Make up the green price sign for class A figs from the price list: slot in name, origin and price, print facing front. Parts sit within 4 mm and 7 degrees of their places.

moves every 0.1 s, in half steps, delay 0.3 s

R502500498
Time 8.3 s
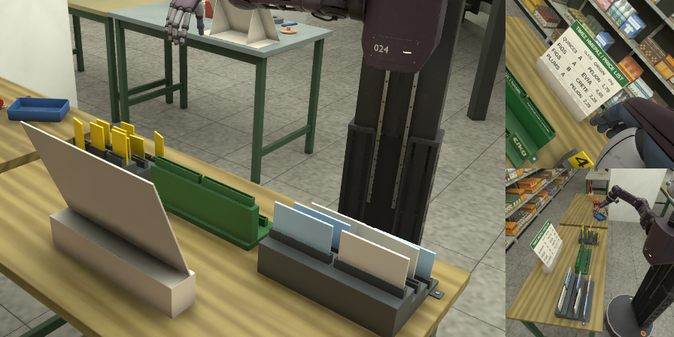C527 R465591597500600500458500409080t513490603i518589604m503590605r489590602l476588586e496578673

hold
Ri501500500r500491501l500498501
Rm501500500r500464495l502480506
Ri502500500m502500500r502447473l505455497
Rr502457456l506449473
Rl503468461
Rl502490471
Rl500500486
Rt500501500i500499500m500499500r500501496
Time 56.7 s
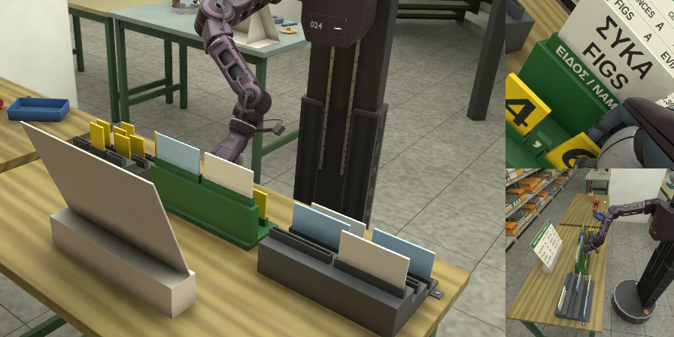C527 R492664548498600504441502419001t512532604i518546605m503546605r491534555l482533550e478586617

hold
Rt499501500i500500501m501500500
R502496502t501500500i500499500m500499500
R502482502t500498500i500502500m499502500
R502460500t500496500i500504500m499504500
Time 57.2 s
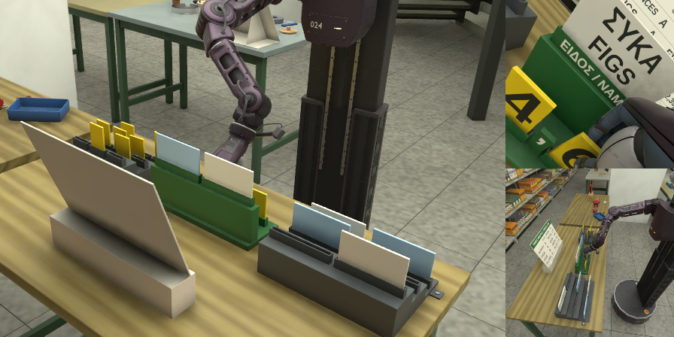C527 R492666548498600504441502419001t512532604i518546605m503546605r491534555l482533550e479587617

R502432502t500494500i500507500m500508500
R501412504i501506500m502506500e477438506
R492410514m502504500
R482424524i501502500
R467448539m501501500
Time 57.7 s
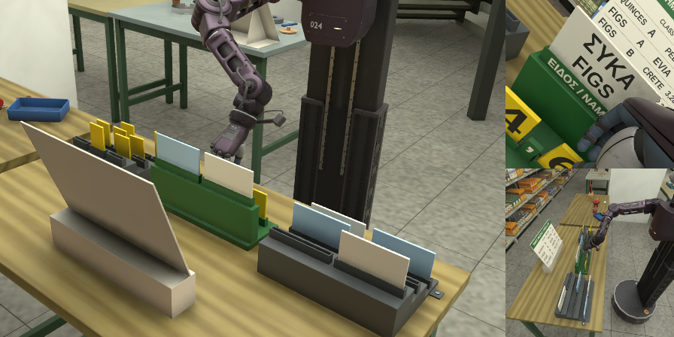C527 R492655548498600504441502419012t512527605i518552605m502552605r491534555l482533550e476582618

R451468554i501500500
R442490568500500500500e443484566
R435506576e443492576
R432514580e444500582
R432514580500500500500e449502587
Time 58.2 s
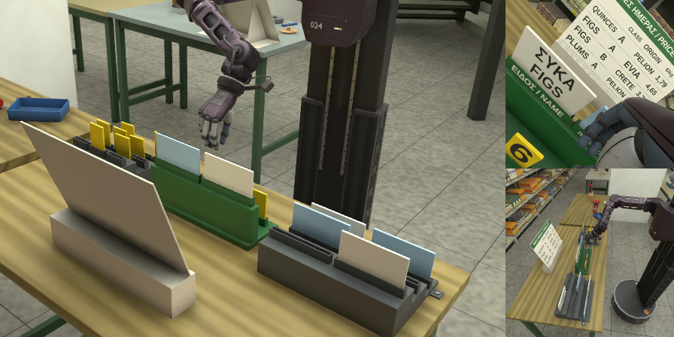C527 R482641557498600503441501419017t513525605i520554605m505554605r491534555l482533550e465570627

R433514578498498498500e458500588
R433514578e464500590
R432514580e471502591
R433512578e478502588
R432512578500500500500e483500591
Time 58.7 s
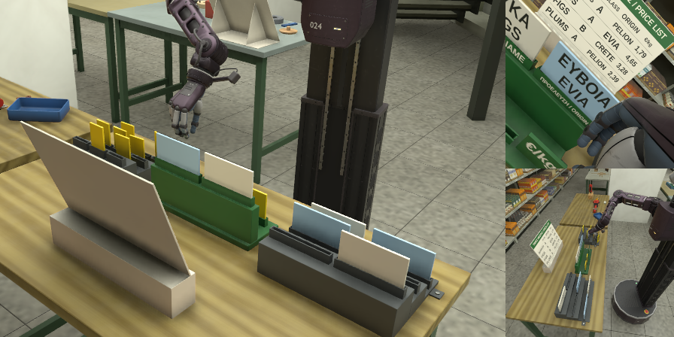C527 R463644578499600502442501419017t513524605i520554605m505555605r491534555l482533550e451569648

R433514578e491512593
R433514576e496518594
R431514576498500500500e502514585
R432514578
R433512576
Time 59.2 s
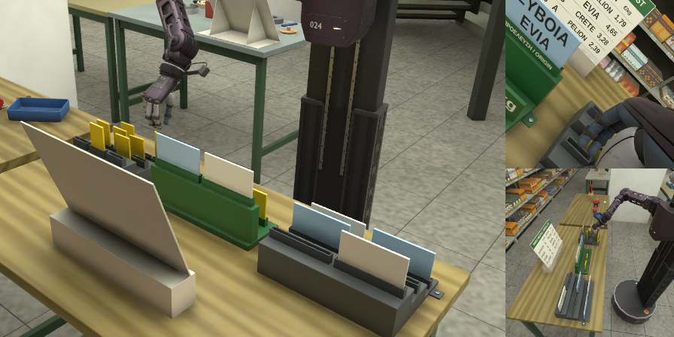C527 R444648599499600502442501419017t513524605i520554605m505555605r491534555l482533550e445571673

R433514576500498500500
R437512573
R448510559
R465506539
R483502519500500500500
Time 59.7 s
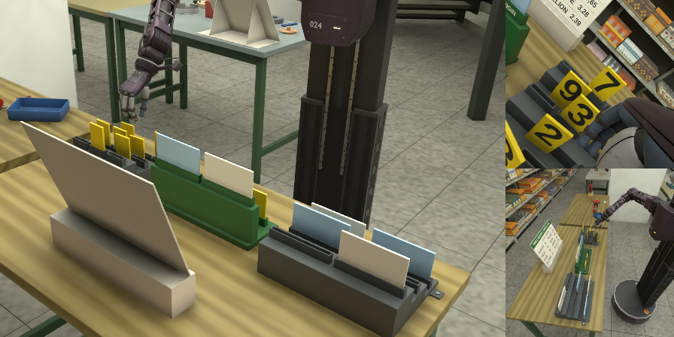C527 R425652619500600501443500418017t513524605i520554605m505555605r491534555l482533550e447573693

R497500505
hold
hold
hold
hold
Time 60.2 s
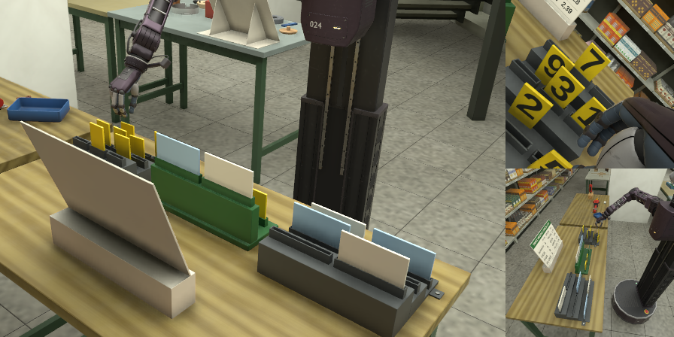C527 R418653627500600500443500418017t513524605i520554605m505555605r491534555l482533550e448573699

R502500500
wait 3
R502518498
R502538498
R502552500500502500500
R502552500
R504542499
R504530499
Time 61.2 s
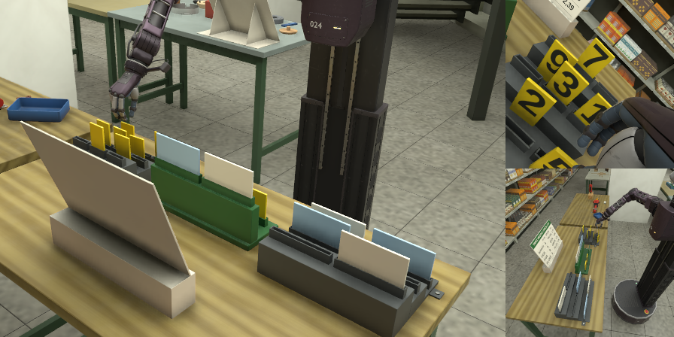C527 R418657626500600500443500418017t513524605i520554605m505555605r491534555l482533550e448574697

R502516500
hold
hold
hold
hold
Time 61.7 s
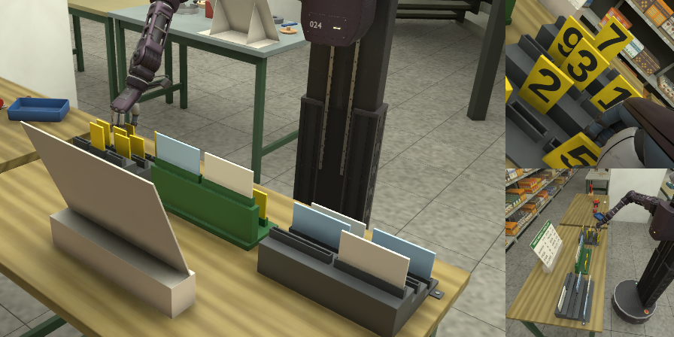C527 R418668626500600500442500419017t513524605i520554605m505555605r491534555l482533550e447578692

Rt501507500i498494500m499494500
Rt501508500i498493500m498492500
Ri498493500m499492500
Rt500504500
hold
Rt499504499i500497499m500498499
Rt499505499i500496499m500497499
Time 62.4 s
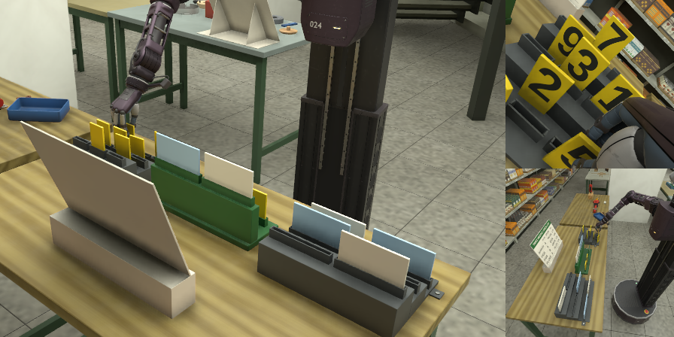C527 R418668626500600500442500419004t513531605i518548606m503548606r491534555l482533550e447578692

Rt499507498i499495498m500497498
Rt499508497i499494498m500496498
Rt499509497i499494498
Rt500510496i500494498
hold
R502496500
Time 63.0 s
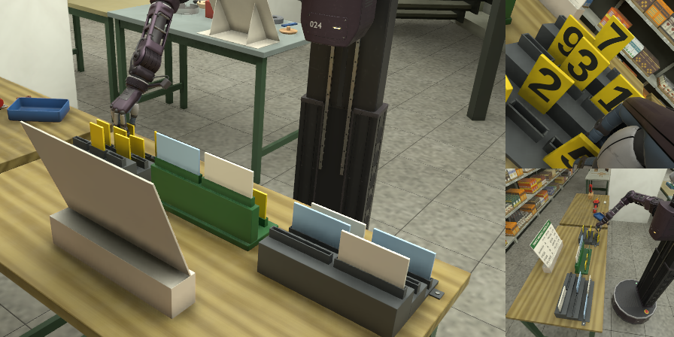C527 R418668626500600500442500419001t512532605i517546605m503546605r491534555l482533550e447578692

R504478499
R506458497
R514438489
R524426475
R540434456
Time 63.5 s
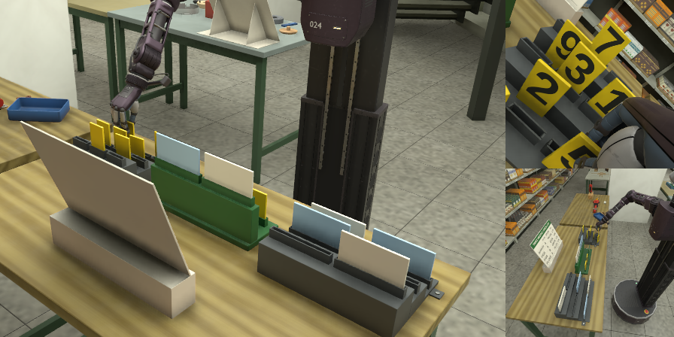C527 R418665626500600500442500419001t512532604i518546605m503546605r491534555l482533550e447577693

R553450439
R563468427
R570480419
R574486417
R574486417e493500420
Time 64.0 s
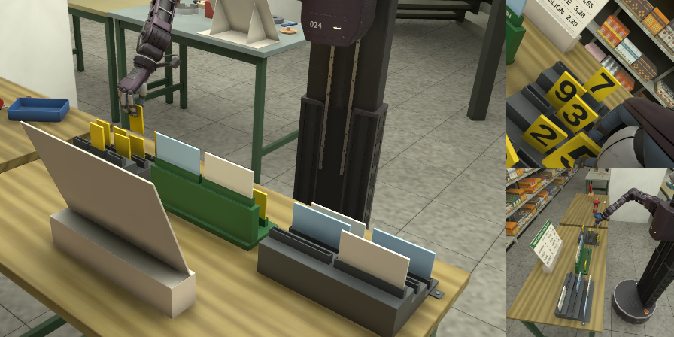C527 R427649616500600500442500419001t512532604i518546605m503546605r491534555l482533550e447573695

R574486417500502498500e496494417
R574484417e502496414
R574484419e508498413
R574486419
R574484417498500500500
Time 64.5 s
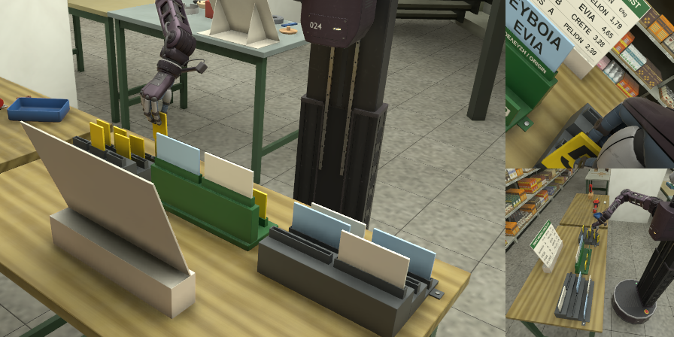C527 R447645594501600500441501419001t512532604i518546605m503546605r491534555l482533550e445573675

R574486419
R572488421e534498410
R570492421500502500500
R562508431
R553528445
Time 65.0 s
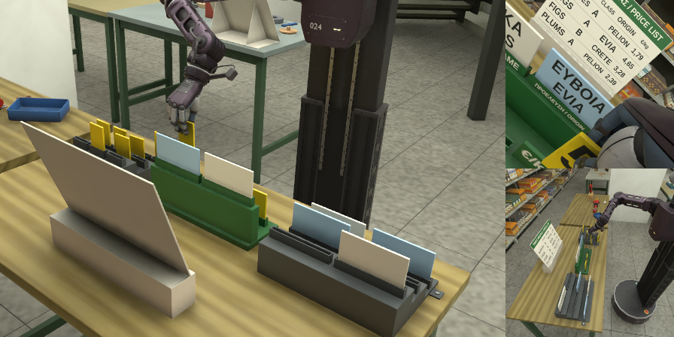C527 R466642572501600500441500419001t512532604i518546605m503546605r491534555l482533550e450574651

R536554463
R522570477
R511566492e521538482
R506548499
R504526501
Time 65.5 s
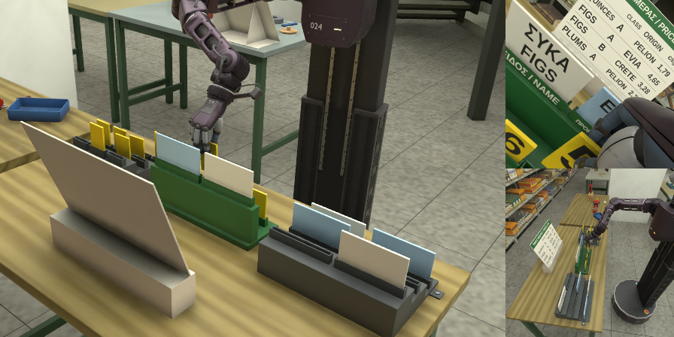C527 R480649557501600500440501420001t512532604i518546605m503546605r491534555l482533550e461578632

hold
hold
hold
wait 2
R500496502
hold
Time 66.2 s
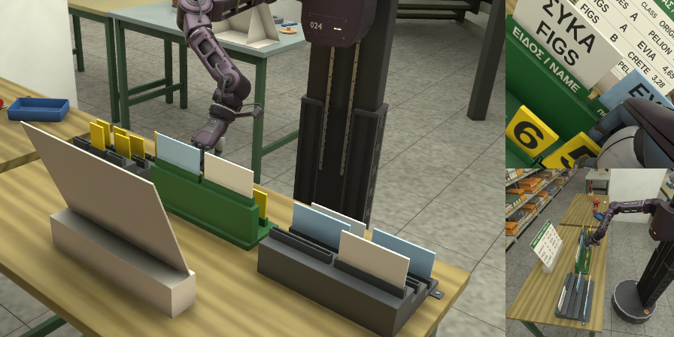C527 R480658557501600500440500420001t512532604i518546605m503546605r491534555l482533550e465585630

R502498502
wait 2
R502504502494502503500
R505508503491504506500
R505508503
R504504501
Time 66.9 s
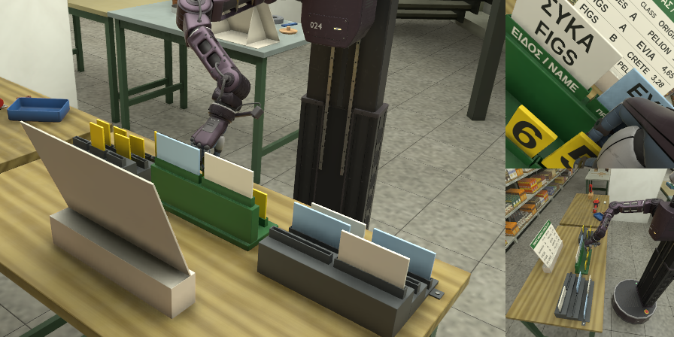C527 R480658557500600499440500420001t512532604i518546605m503546605r491534555l482533550e464585630

R502504500
R502504500
R502506502
R502508502
R502506502
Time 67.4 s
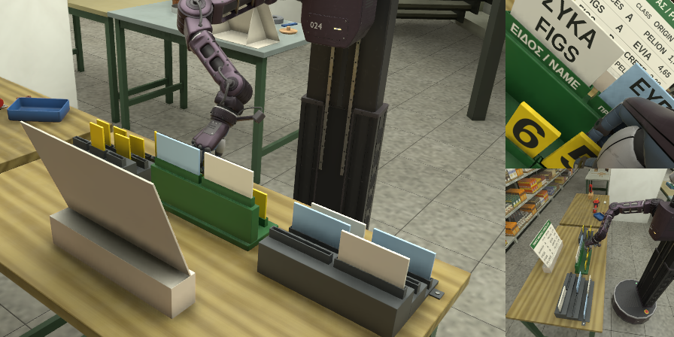C527 R480660557498600496439496421001t512532604i518546605m503546605r491534555l482533550e465587630

hold
hold
R502508502
R502516502
R504518499
R504514499
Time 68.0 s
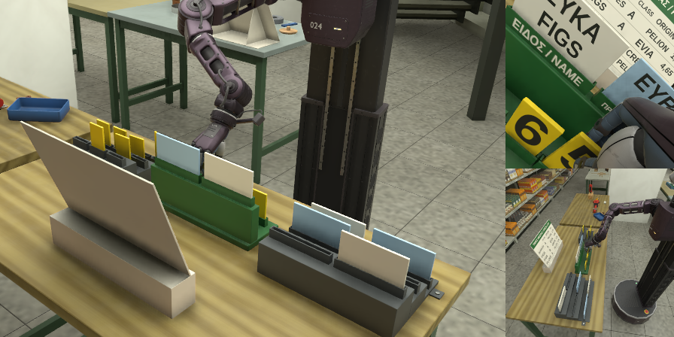C527 R480662557498600496439496421001t512532604i518546605m503546605r491534555l482533550e465588630

R502508502
hold
R502500502
hold
Rt499501500i500500499m501500500
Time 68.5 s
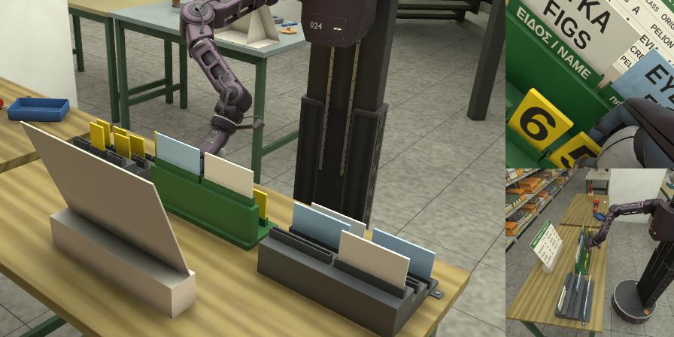C527 R480666557498600496439496421001t512532604i518546605m503546605r491534555l482533550e466591630

Ri500500499m501500500
Rt500499500i500501500m500501500
Rt500498500i500503501m499503500
Rt500495500i500505501m499505500
Rt500484500i500516500m499516500
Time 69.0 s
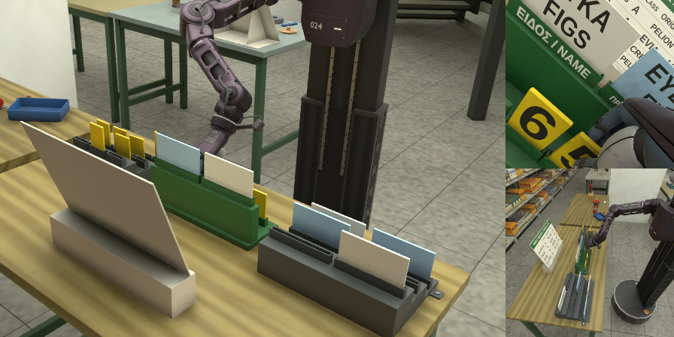C527 R480666557498600496439496421003t512531605i518547605m504547605r491534555l482533550e466591630

Rt501479500i501521500m501519500
Rm502516500
Rt500491499i501508499
hold
Rt500499500i501501500
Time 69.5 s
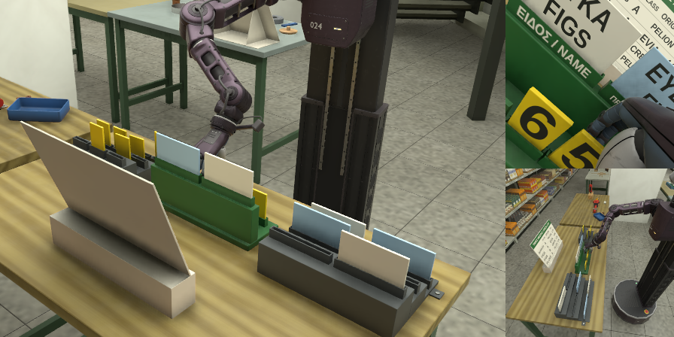C527 R480666557498600496439496421038t512514605i518565606m503564606r491534555l482533550e466591630

hold
R502496500i501500500
R502482500m501501500
R504462501e490476502
R505438503e484458503
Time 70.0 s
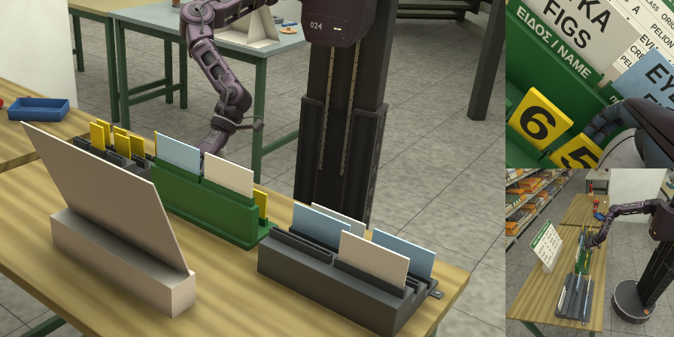C527 R480666557498600496439496421048t512509605i520570606m505569606r491534555l482533550e466591630

R505420507e481446506
R516412517
R526410530502500500500
R538422541e485452515
R549430552504500499500e491436506
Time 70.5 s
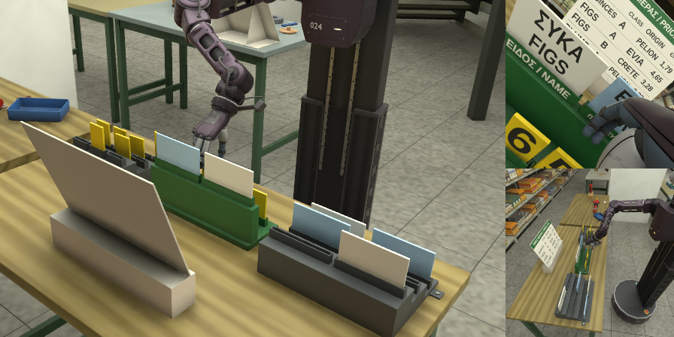C527 R481651558498600496439495421048t513509605i520569605m506570606r491534555l482533550e463583631

R554442557506502497500
R554452561506502497500e509414494
R542462549e518410488
R529474535504502499500e515438493
R518488519e509470496
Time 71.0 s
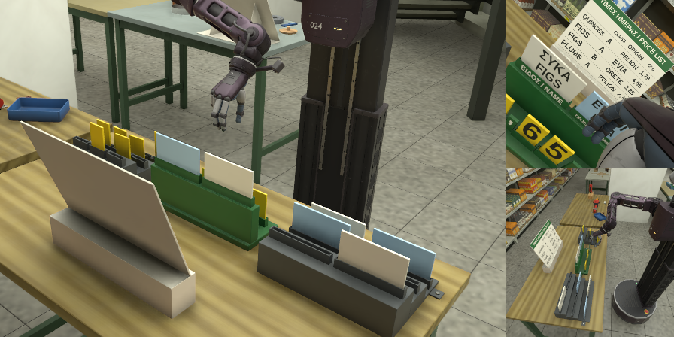C527 R492633571500600498438498421048t513509605i520569605m506570606r491534555l482533550e459569634

Re506488497
hold
hold
hold
hold
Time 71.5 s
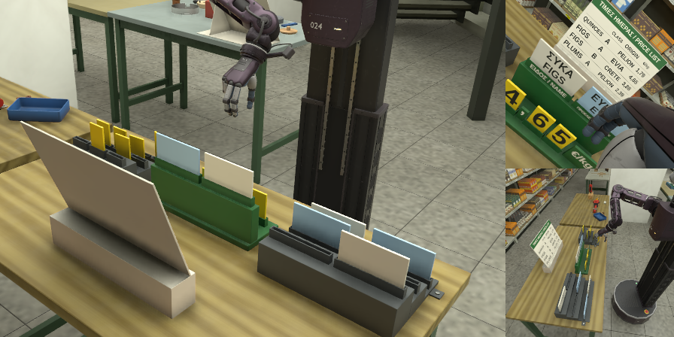C527 R496628577500600500438500422048t513509605i520569605m506570606r491534555l482533550e462554633

R504498501
R504500499
R504500499
hold
hold
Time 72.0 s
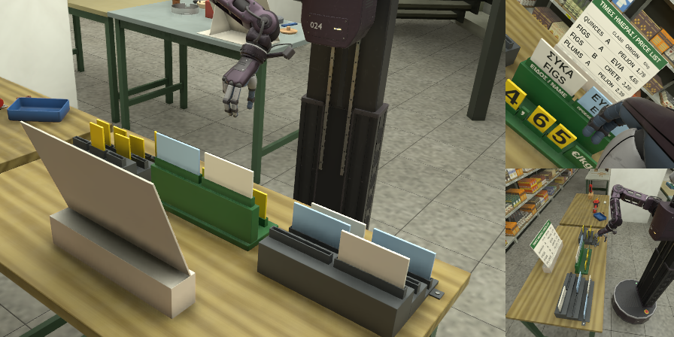C527 R497628577500600500438500422048t513509605i520569605m506570606r491534555l482533550e462554633

hold
hold
hold
hold
hold
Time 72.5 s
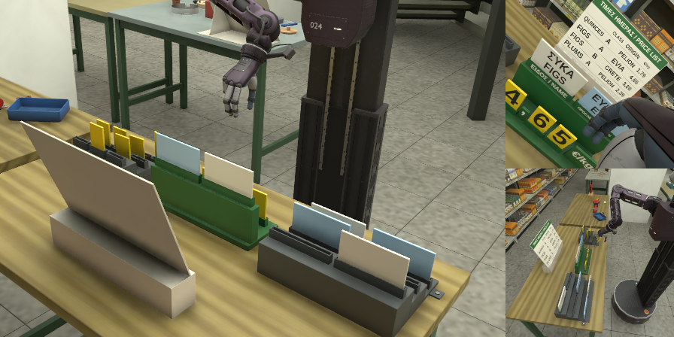C527 R497628577500600500438500422048t513509605i520569605m506570606r491534555l482533550e462555632

hold
hold
hold
hold
hold
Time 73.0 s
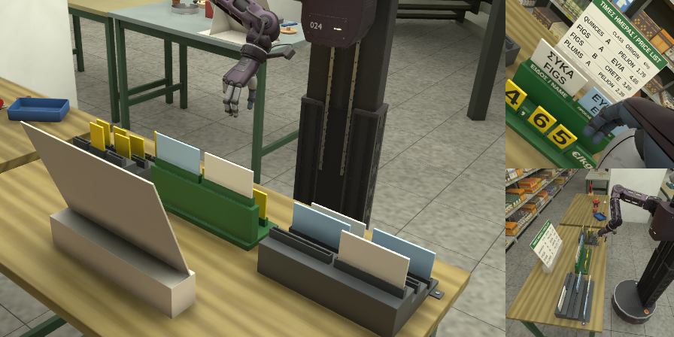C527 R497628577500600500438500422048t513509605i520569605m506570606r491534555l482533550e462555632

hold
hold
hold
hold
hold
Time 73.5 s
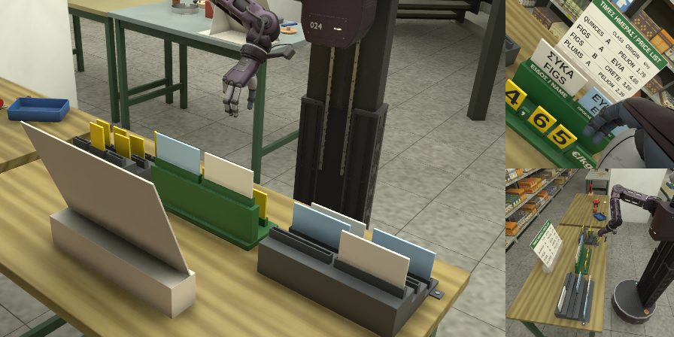C527 R497628577500600500438500422048t513509605i520569605m506570606r491534555l482533550e462555632

done
